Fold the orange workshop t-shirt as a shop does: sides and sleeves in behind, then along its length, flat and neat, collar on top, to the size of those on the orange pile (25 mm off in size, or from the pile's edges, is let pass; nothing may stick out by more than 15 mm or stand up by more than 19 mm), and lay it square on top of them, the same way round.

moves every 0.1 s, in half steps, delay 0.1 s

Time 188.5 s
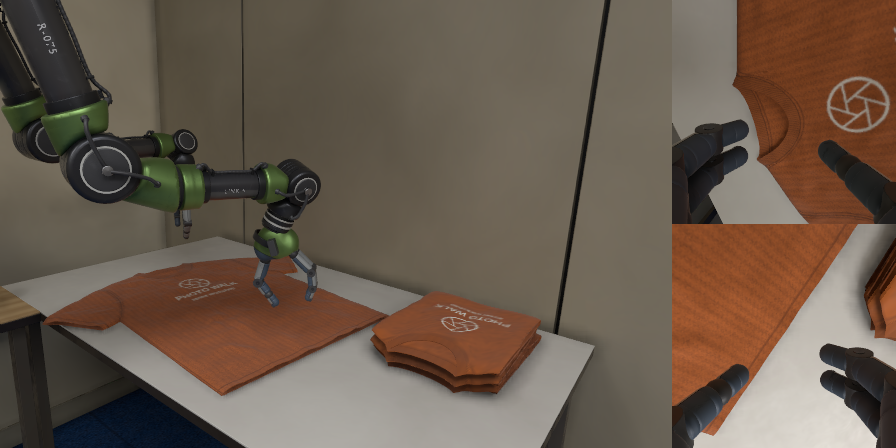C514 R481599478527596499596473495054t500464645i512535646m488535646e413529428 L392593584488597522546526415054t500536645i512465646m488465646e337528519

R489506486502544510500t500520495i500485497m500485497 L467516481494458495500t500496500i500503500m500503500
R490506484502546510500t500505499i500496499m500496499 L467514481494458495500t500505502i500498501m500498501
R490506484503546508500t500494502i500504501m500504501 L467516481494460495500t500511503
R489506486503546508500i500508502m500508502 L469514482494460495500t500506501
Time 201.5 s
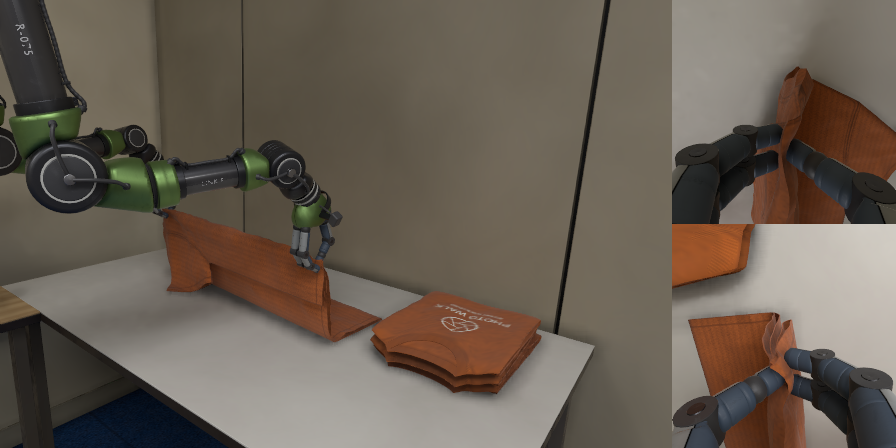C514 R493583488509599509433513427000t500494642i512509644m488508644e404532422 L378583593509599510567487573000t500508643i512491644m488491644e319533499

R527460531504500497500 L529462532504500497500
R529462532504500496500 L529462532504500497500
R531462533 L529462532504500497500
R531462531504500497500 L529462532504500496500
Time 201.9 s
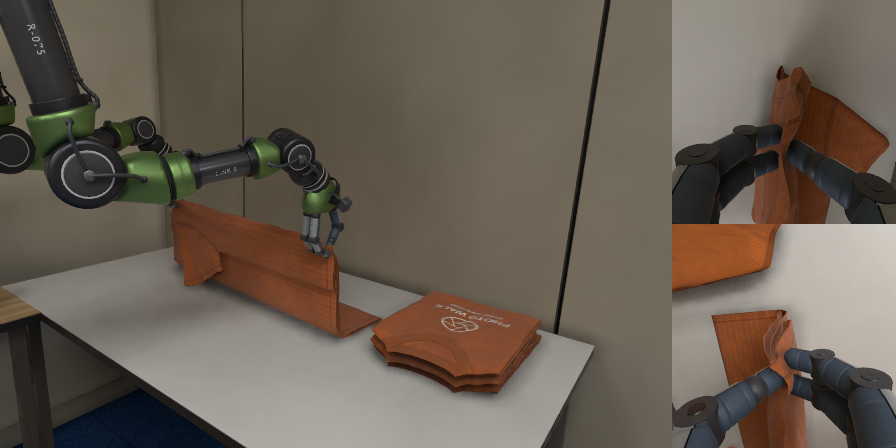C514 R498577493511599511433515427000t500494642i512509644m488508644e409531425 L383577598510599512567484573000t500508643i512491644m488491644e323532504

R530462530504500497500 L529462532
R528466529504500497500 L527466531
R528466529504500497500 L528466529504500497500
R525472526504500497500 L523470525
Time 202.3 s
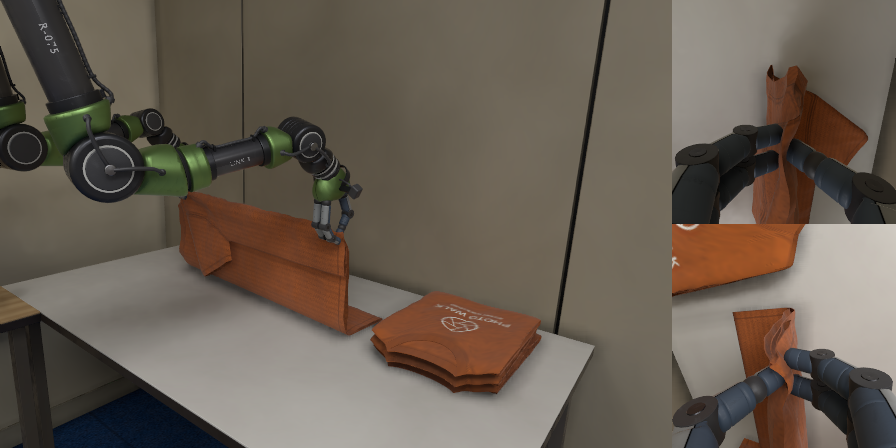C514 R503571499512598513433518428000t500494642i512509644m488508644e414529429 L389571604512598514567482572000t500508643i512491644m488491644e326531510

R522474522 L520474523504500497500
R516480517 L515478519
R513482515502500496500 L513484515
R509488509 L509488509501500498500
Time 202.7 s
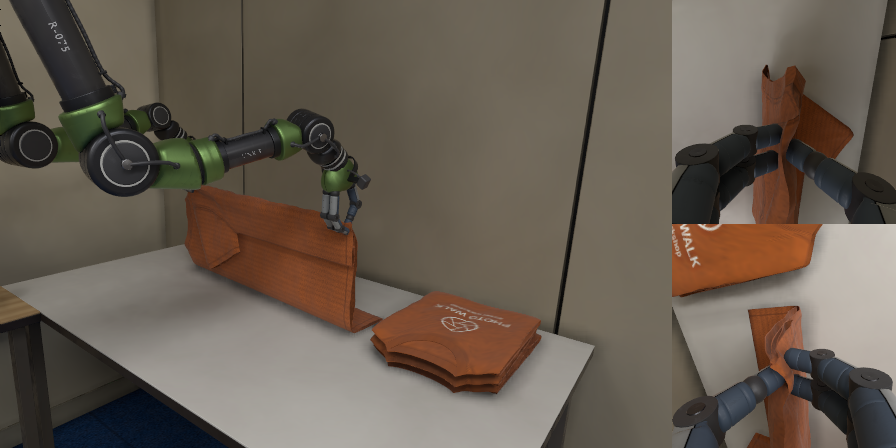C514 R508567503513598514434520428000t500494642i512509644m488508644e418527433 L392567608513598515566480572000t500508643i512491644m488491644e329530514

R506492505 L505492507
R504494502
L500496500
hold
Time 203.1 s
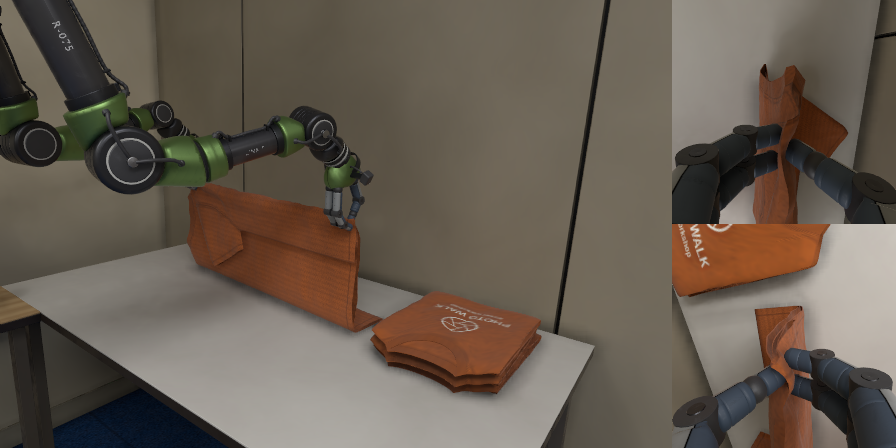C514 R509566505514598515434521428000t500494642i512509644m488508644e419527434 L394566610514598515566480572000t500508643i512491644m488491644e330530516

hold
hold
hold
hold
hold
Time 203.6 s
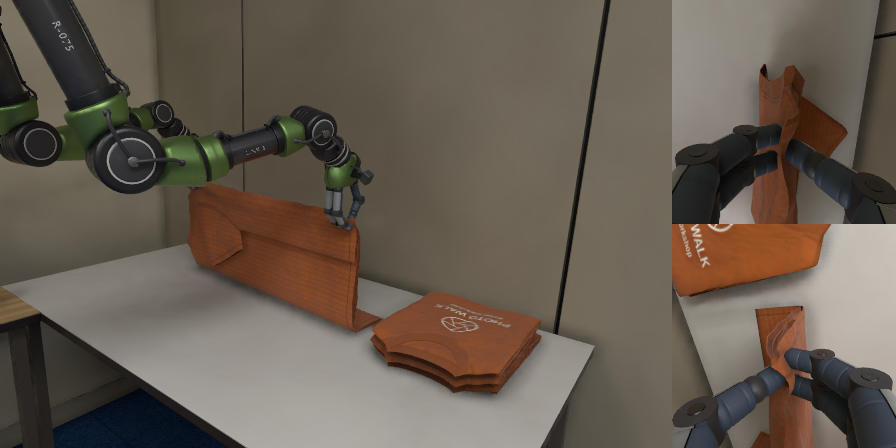C514 R509566505514598515434521428000t500494642i512509644m488508644e420527434 L394565610514598515566479572000t500508643i512491644m488491644e330530516

L496496498
hold
hold
hold
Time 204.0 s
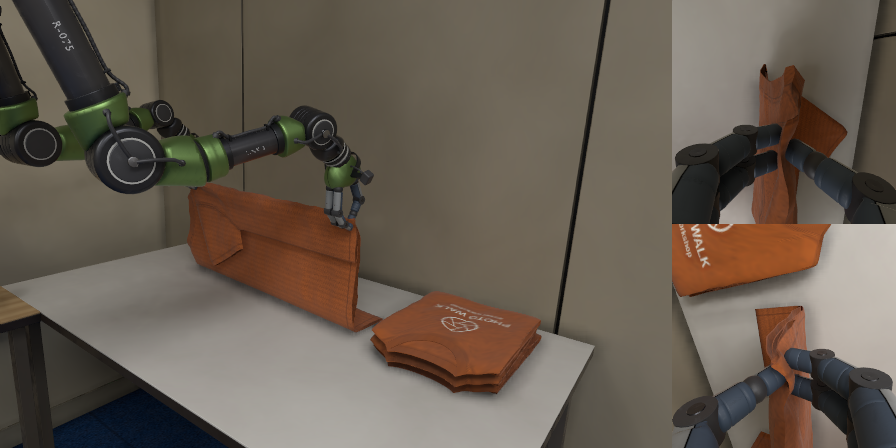C514 R509566505514598515434521428000t500494642i512509644m488508644e420527434 L394565610514598515566479572000t500508643i512491644m488491644e330530516

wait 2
R497500496 L497500496
R496500494 L496502496
R492504489 L491504491
R489506486 L488508488
R484512483 L484512483501500498500
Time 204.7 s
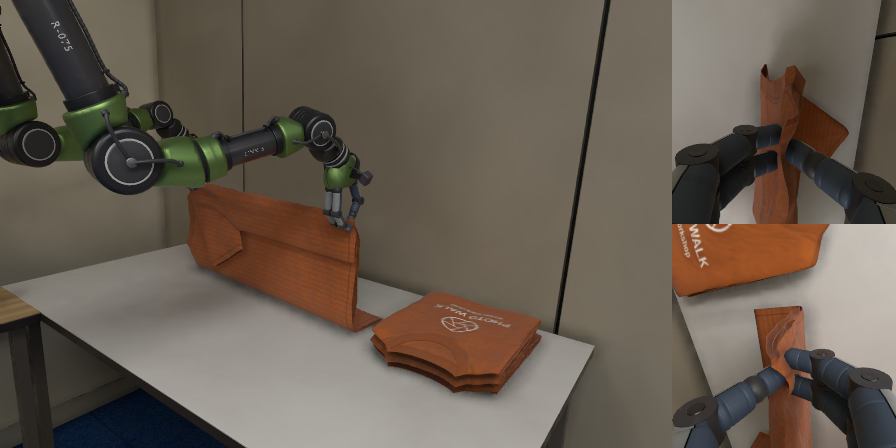C514 R508566504514598515434521428000t500494642i512509644m488508644e419527433 L393566609514598515566479572000t500508643i512491644m488491644e330530515

R479516479503500499500 L481516480
R477520475 L477518475
R476520472 L474520471503500499500
R474522471 L472522471
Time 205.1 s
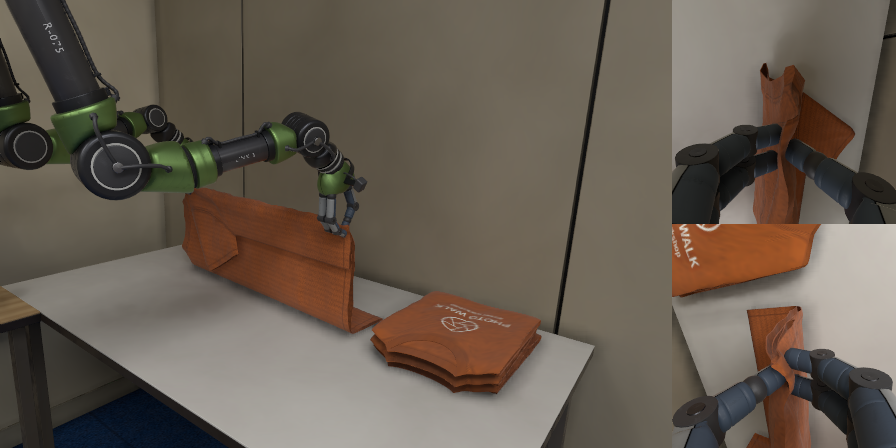C514 R505569501515598516434522428000t500494642i512509644m488508644e416528430 L390569606514598516566479572000t500508643i512491644m488491644e327531511

R474522471 L472524471
R473524469501500498500 L474524471
R475524470 L474524471501498498500
R475524470 L474524471
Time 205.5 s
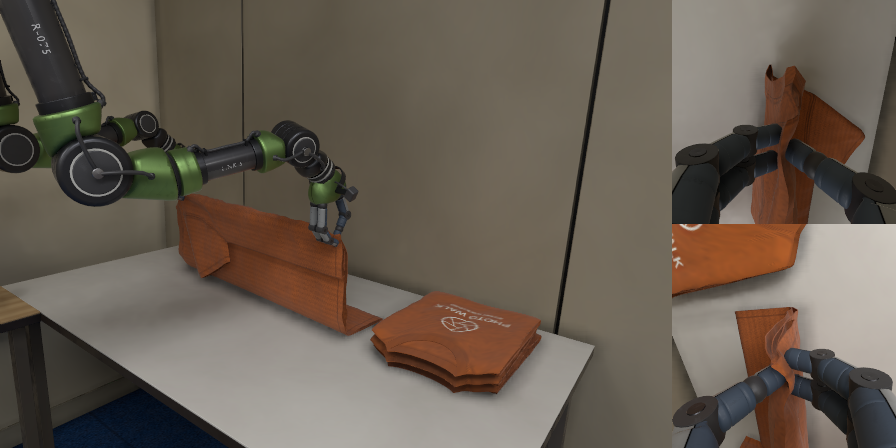C514 R501573496515598516434522428000t500494642i512509644m488508644e410530426 L386573601515598517566478572000t500508643i512491644m488491644e323532506

R474524471 L474524471501500498500
R474524471503500499500 L474524471
R474524471 L474524471503500499500
R474524471 L474524471
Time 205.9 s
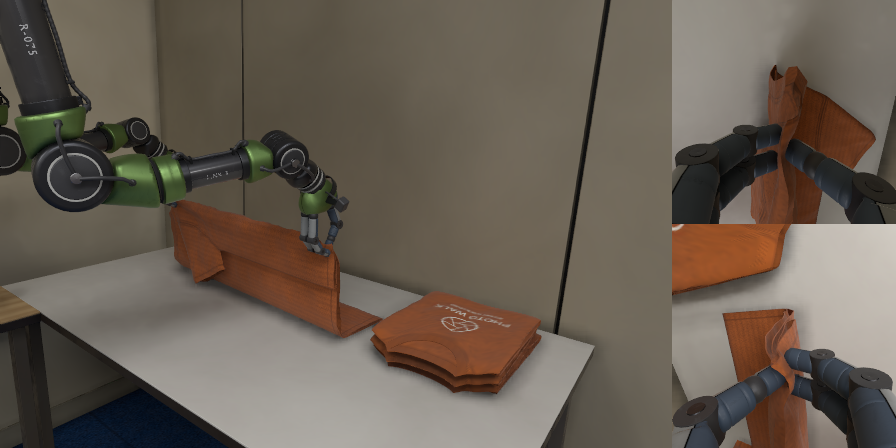C514 R497577492516597517434523428000t500494642i512509644m488508644e405532423 L382577597515597517566477572000t500508643i512491644m488491644e320533500

R474526471 L474524471
R474526471501500498500 L474524471501500498500
R474524471 L473526473
R475524470501500498500 L473526473
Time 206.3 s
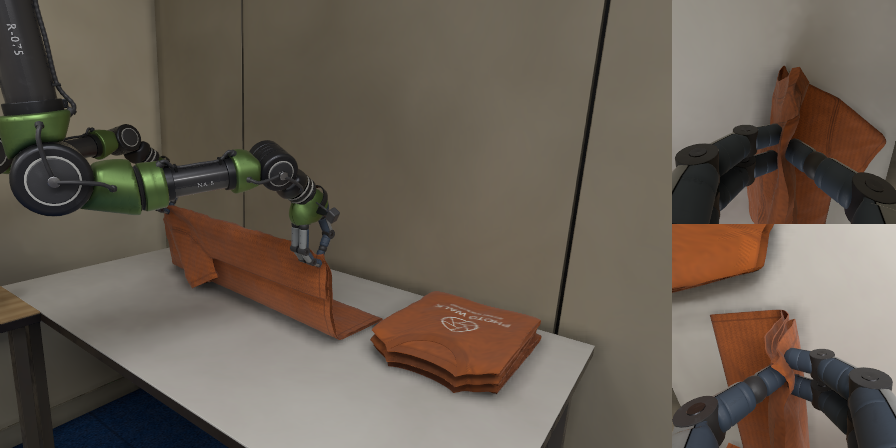C514 R493582487516597518434524429000t500494642i512509644m488508644e400532419 L378581592516597518565476572000t500508643i512491644m488491644e317533494

R475524470 L474524471501500498500
R474526471 L474524471
R476526472501500498500 L474524471503500499500
R474526471 L474526471
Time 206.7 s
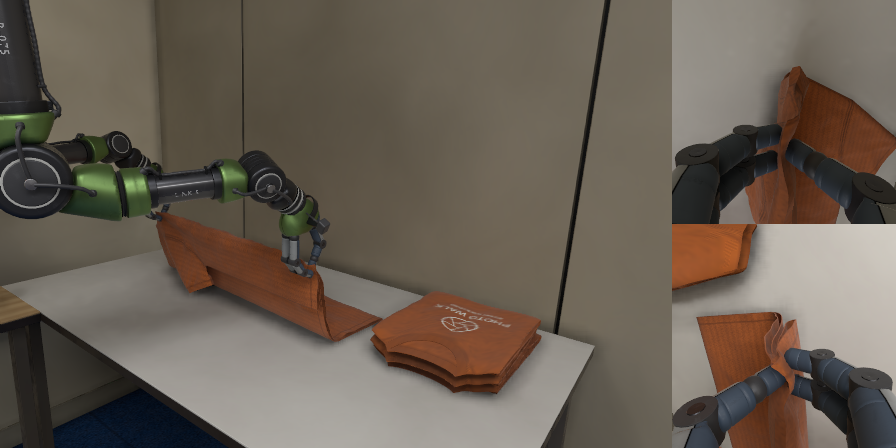C514 R489586483517597518434525429000t500494642i512509644m488508644e395533415 L374586588517597518565475572000t500508643i512491644m488491644e314533489

R474524471503500499500 L473526473
R474524471 L473526473501500498500
R476526472 L473526473
R476526472501500498500 L474526471
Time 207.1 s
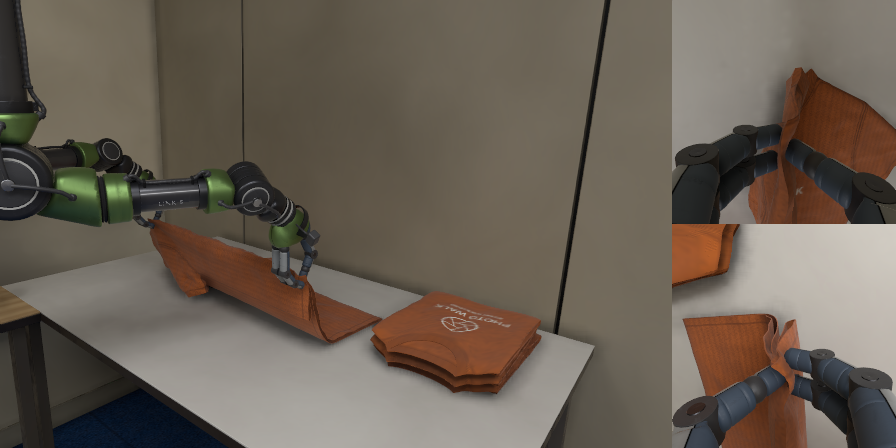C514 R485591478517597519435526429000t500494642i512509644m488508644e390533412 L370590583517597519565474571000t500508643i512491644m488491644e312532483

R476526472 L474526471503500499500
R474526471501500498500 L476526472
R474526471 L474526471
R476526472 L477524475
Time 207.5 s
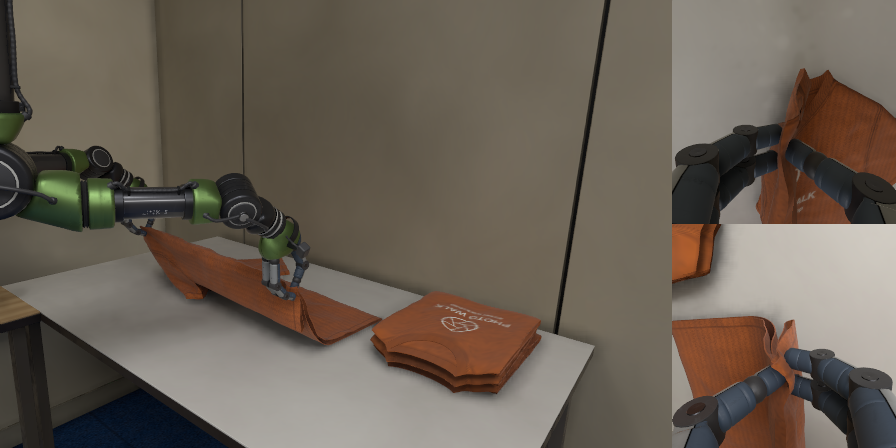C514 R481595474518596519435526429000t500494642i512509644m488508644e385533410 L366595579518596520565473571000t500508643i512491644m488491644e310531478

R478524476 L477524475501500498500
R481520480501500498500 L480520481
R484516483 L484516483
R488510488 L488510488
